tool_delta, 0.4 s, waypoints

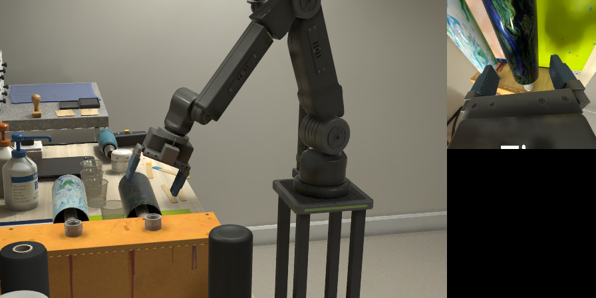R -144 522 1511, -40 91 -8, 89 41 19, 94. Camera 1502, 0 28 96, 100 -1 0

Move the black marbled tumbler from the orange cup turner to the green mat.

R501500569500500500500
